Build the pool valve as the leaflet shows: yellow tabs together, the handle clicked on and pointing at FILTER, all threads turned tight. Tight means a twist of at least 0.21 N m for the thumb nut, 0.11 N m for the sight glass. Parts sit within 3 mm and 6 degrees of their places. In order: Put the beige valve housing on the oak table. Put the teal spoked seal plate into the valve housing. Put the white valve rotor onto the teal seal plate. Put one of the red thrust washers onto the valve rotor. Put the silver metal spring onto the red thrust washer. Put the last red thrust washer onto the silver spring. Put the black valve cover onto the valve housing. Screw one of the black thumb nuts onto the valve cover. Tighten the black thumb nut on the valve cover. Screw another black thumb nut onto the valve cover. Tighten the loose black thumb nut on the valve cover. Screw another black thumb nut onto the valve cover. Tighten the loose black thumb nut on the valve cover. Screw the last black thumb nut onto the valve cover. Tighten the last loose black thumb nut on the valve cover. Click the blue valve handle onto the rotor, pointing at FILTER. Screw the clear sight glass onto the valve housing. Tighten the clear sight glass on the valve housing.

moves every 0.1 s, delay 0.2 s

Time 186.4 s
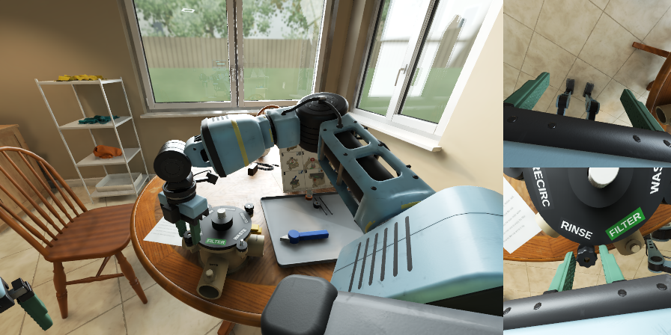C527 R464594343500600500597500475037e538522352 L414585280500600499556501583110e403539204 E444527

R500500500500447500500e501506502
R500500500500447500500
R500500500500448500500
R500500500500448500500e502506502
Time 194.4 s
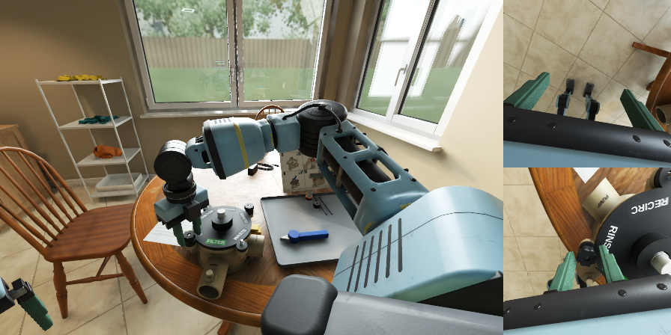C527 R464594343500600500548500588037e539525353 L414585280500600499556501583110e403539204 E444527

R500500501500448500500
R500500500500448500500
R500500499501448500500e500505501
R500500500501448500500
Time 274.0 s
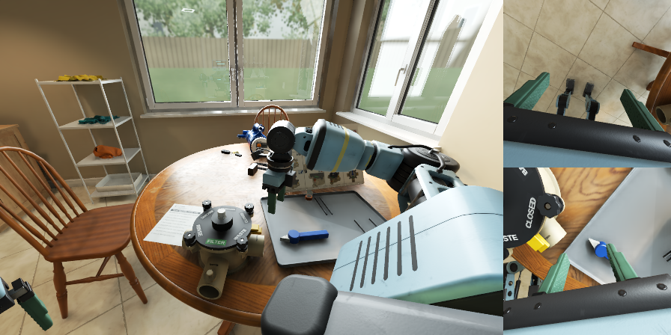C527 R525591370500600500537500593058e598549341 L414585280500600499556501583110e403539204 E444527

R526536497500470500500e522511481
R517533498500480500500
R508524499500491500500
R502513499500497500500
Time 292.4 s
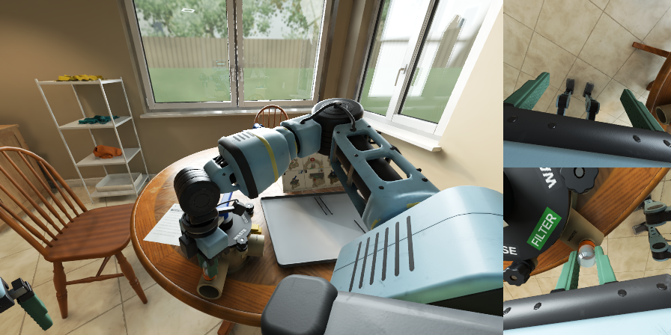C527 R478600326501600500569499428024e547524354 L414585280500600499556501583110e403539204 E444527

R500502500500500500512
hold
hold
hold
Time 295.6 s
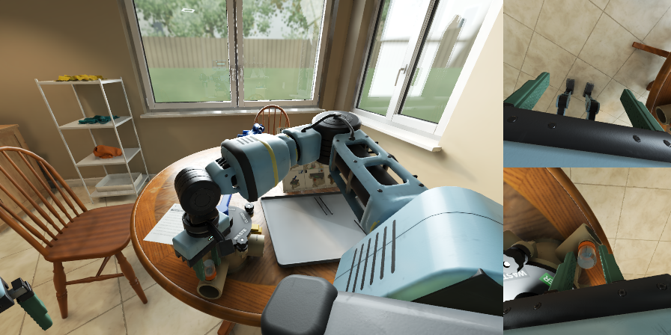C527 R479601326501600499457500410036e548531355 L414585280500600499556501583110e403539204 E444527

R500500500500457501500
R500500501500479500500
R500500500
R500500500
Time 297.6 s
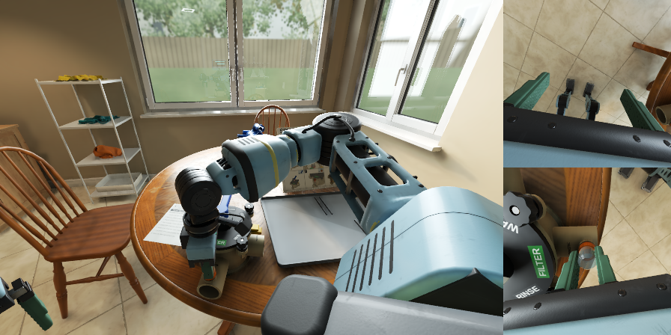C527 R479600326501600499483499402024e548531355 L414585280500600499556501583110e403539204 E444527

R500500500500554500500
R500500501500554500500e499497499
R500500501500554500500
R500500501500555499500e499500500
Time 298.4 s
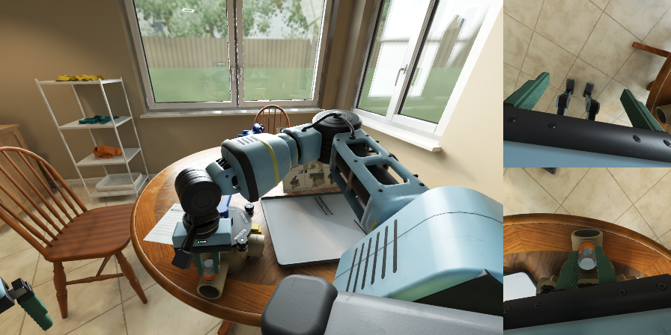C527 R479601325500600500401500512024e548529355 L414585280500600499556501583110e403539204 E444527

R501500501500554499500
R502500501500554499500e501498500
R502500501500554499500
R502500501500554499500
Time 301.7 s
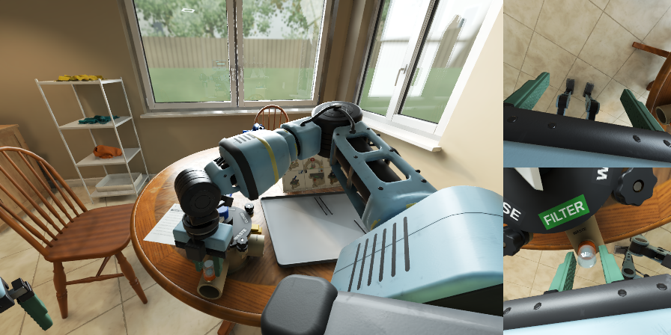C527 R479601326501600500600499502036e547526354 L414585280500600499556501583110e403539204 E444527

R500500500500447500500e501503501
R500500500500447501500
R501500500500446500500
R501500500500446500500e499503500
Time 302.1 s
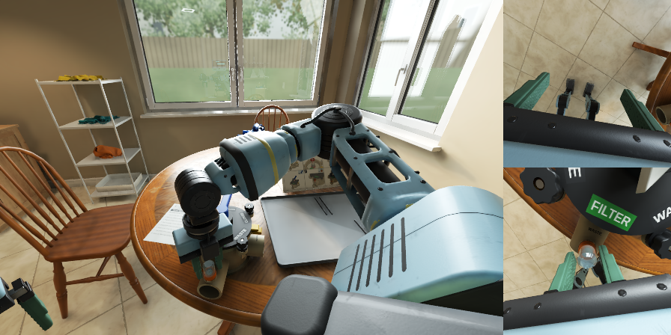C527 R479601326500600499575500566036e548527354 L414585280500600499556501583110e403539204 E444527

R500500500500447500500
R500500500500451500500
R500500500500469500500
R500500500500488500500
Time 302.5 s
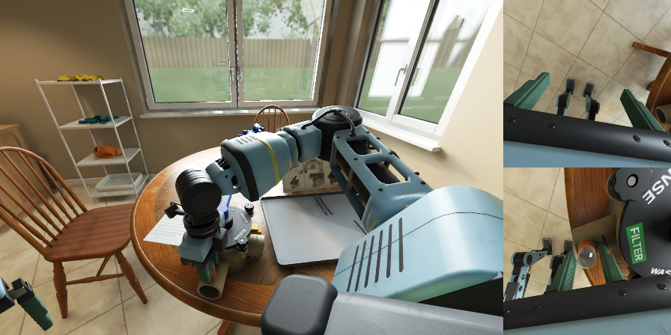C527 R479601326501600499502501600036e548527354 L414585280500600499556501583110e403539204 E444527

hold
hold
R500500500500501500494
hold
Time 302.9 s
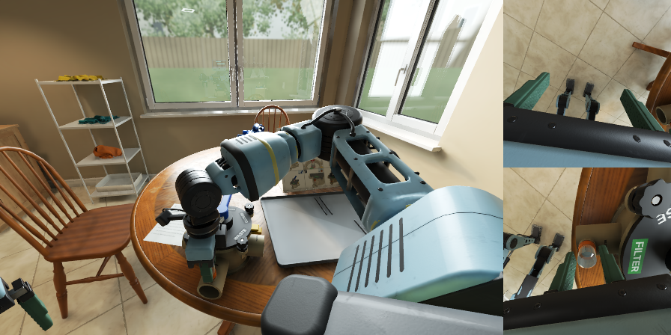C527 R479601326501600499497501600036e548527354 L414585280500600499556501583110e403539204 E444527

R500500500500500500494
R500500500500500500494
hold
R500500500500500500494
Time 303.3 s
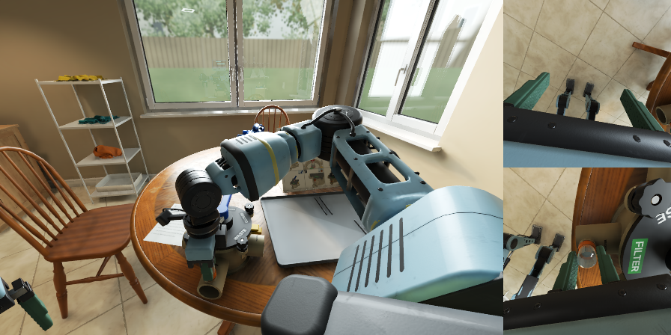C527 R479601326501600499497501600025e548527354 L414585280500600499556501583110e403539204 E444527

hold
R500500500500500500494
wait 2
R500500500500504500500e501504501
R500500500500522500500e499503500
R500500500500541500500
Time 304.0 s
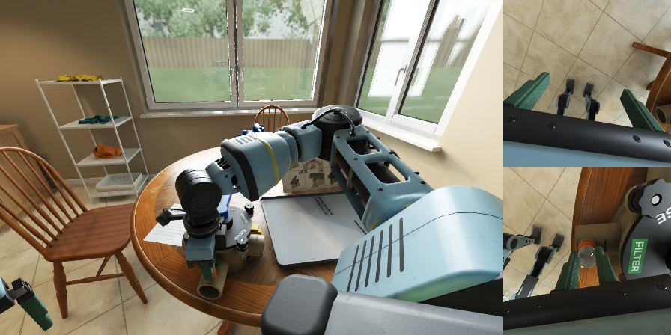C527 R479601326501600499498501600024e548528355 L414585280500600499556501583110e403539204 E444527

R500500500500551500500
R500500500500553500500e499497499
R500500500500553500500
R500500501500553500500e498499499
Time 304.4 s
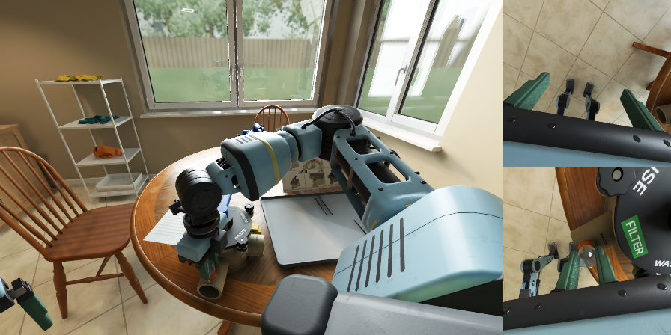C527 R479601325500600499563500577024e548527354 L414585280500600499556501583110e403539204 E444527

R500500501500553499500
R500500501500554500500e501499500
R500500501500554500500
R500500501500554499500
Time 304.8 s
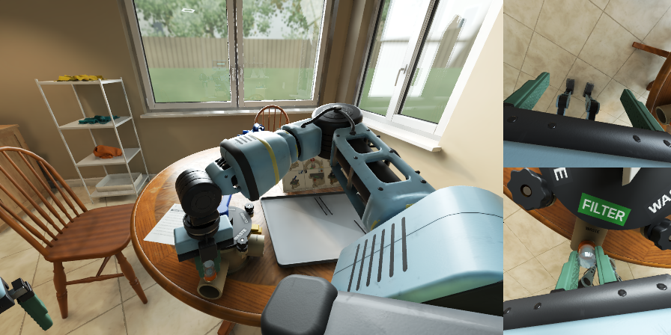C527 R479601325500600499598500519024e548526354 L414585280500600499556501583110e403539205 E444527

R501500501500554499500e500499500
R501500500500551500500
R501500500500532500504
R500500500500512500500
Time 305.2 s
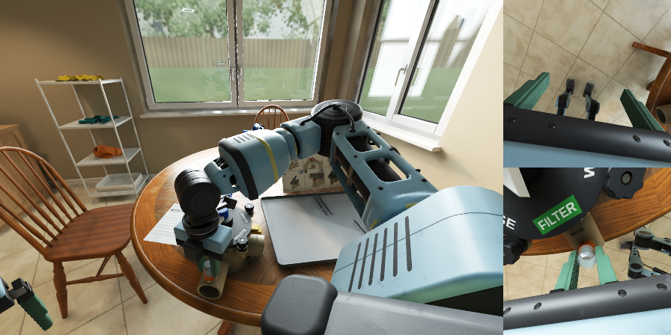C527 R479601326500600500578500437025e547525354 L414585280500600499556501583110e403539204 E444527

hold
R501500500500502500504
hold
hold
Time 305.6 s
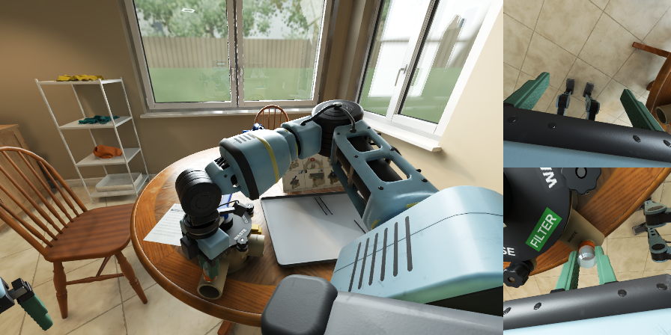C527 R479601326500600500571500430025e547525354 L414585280500600499556501583110e403539204 E444527

R501500500500501500525
hold
hold
hold
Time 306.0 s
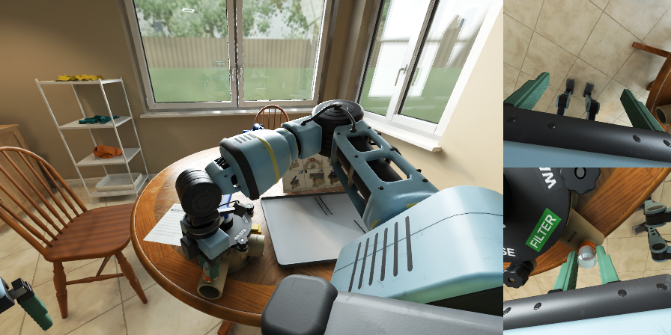C527 R479601326500600500571499429049e547525354 L414585280500600499556501583110e403539204 E444527

hold
hold
R500493500
R500481500
R500469500
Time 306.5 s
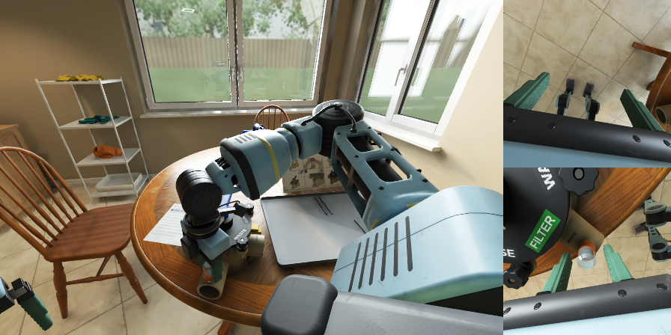C527 R479599326500600500571500429049e548524354 L414585280500600499556501583110e403539204 E444527

R500459500
R500451500e507485495
R499447499e505484494
R500450500e503483493
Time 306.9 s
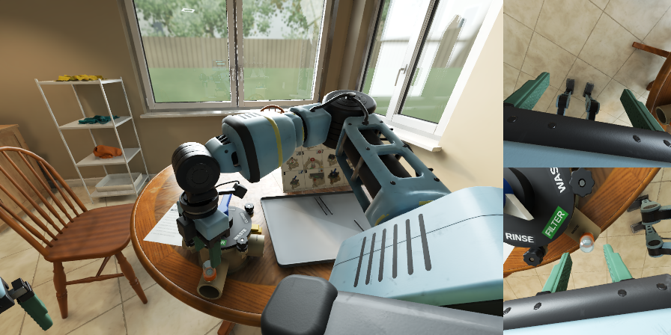C527 R479580326500600500571500429049e551518352 L414585280500600499556501583110e403539204 E444527

R500456500e502485494
R500470500
R500487500
R500498500
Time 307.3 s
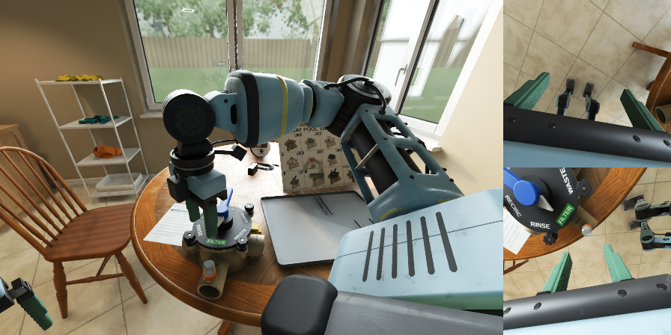C527 R479565326500600500571500429049e552512349 L414585280500600499556501583110e403539204 E444527

hold
hold
hold
hold
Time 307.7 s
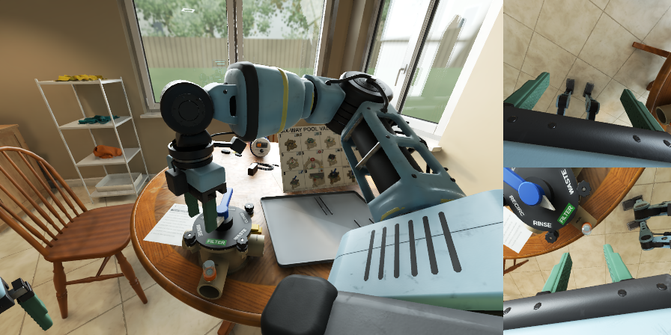C527 R479564326500600500571500429049e552512349 L414585280500600499556501583110e403539204 E444527

hold
hold
hold
hold
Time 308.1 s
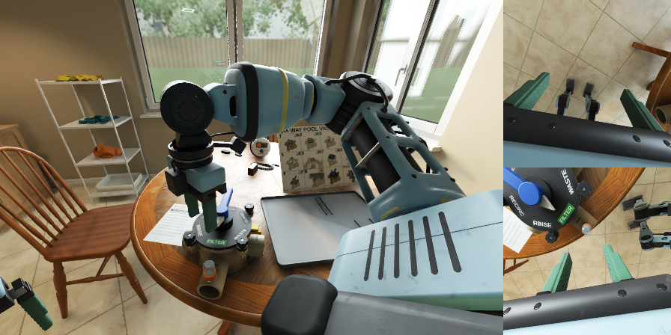C527 R479564326500600500571500429049e552512349 L414585280500600499556501583110e403539204 E444527

done
